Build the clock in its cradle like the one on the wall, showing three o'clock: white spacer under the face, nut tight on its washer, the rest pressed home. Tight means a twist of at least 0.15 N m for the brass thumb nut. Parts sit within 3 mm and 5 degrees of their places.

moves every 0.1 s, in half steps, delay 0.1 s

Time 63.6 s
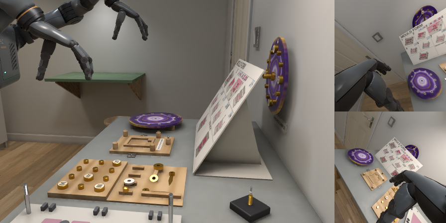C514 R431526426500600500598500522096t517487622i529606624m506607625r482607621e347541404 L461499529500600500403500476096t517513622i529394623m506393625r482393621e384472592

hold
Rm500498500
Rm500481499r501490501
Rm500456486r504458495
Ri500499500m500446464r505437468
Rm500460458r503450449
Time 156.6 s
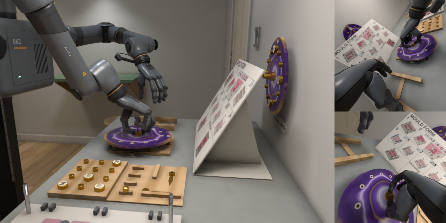C514 R476576454500600500599500512009t515528608i525562610m506545564r486542557e411463404 L480557514500600500432500573082t517503624i528404624m506404625r483404621e420494607

hold
R500500503500514500500e506504502
R499500502498530499500t506515494i499485491e510510503
R499500502498536499500e510514503
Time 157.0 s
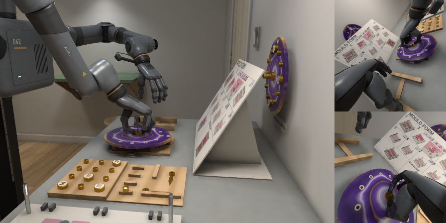C514 R476576454500600501600500507009t515528608i525562610m506545564r486542557e411463404 L480557514500600500432500573082t517503624i528404624m506404625r483404621e420494607

R500500503500536500500e512518502
R499502504500536500500e514520501
R499502504500534500500e516522503
R499500504500522500500
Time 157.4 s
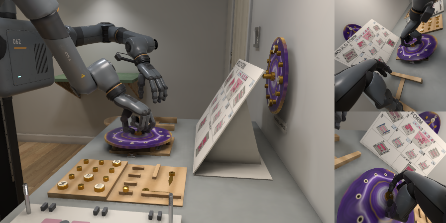C514 R476576454500600500598500480009t515528608i525562610m506545564r486542557e414466404 L480557514500600500432500573082t517503624i528404624m506404625r483404621e420494607

hold
hold
hold
R499502504500516500500e508516499
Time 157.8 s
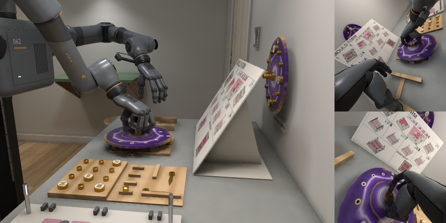C514 R475576454500600500595500470009t515528608i525562610m506545564r486542557e415467404 L480557514500600500432500573082t517503624i528404624m506404625r483404621e420494607

R499502504500532500500e514526501
R498500506500536500500
R498500506500536500500
R498502506498536499500t508515493
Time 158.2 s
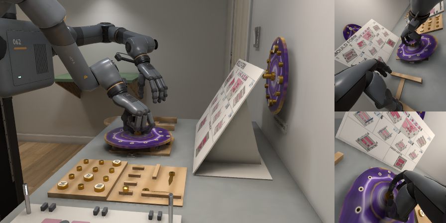C514 R475576454500600500587500450009t514528608i525562610m506545564r486542557e417471405 L480557514500600500432500573082t517503624i528404624m506404625r483404621e420494607

R498500506498534499500
R499500504500522500500
hold
hold
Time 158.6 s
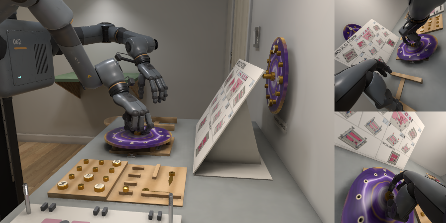C514 R475576454500600500575500434009t514528608i525562610m506545564r486542557e420472409 L480557514500600500432500573082t517503624i528404624m506404625r483404621e420494607

R499500504500516500500
R499500504501532498500
R499500504501538498500e517506529
R499500507500538500500
